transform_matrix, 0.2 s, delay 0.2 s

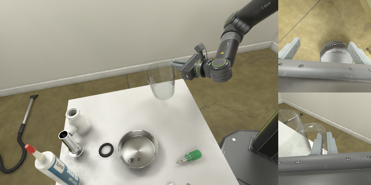R 175 -572 167, -20 -92 -33, -98 15 16, 9. L 641 234 108, 0 0 -100, 0 -100 0, 110. Camera 734 -317 640, -52 -45 -73, -57 81 -9
right matrix: 0.093 -0.976 -0.197 0.175 -0.357 0.152 -0.922 -0.572 0.929 0.156 -0.335 0.167; gripper: 0.009
left matrix: 1.000 0.000 -0.002 0.641 0.000 -1.000 0.002 0.234 -0.002 -0.002 -1.000 0.108; gripper: 0.110

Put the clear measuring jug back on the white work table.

right matrix: -0.131 -0.943 -0.305 0.167 -0.319 0.332 -0.888 -0.550 0.939 -0.019 -0.344 0.122; gripper: 0.000
left matrix: 1.000 0.000 -0.001 0.641 0.000 -1.000 0.001 0.234 -0.001 -0.001 -1.000 0.108
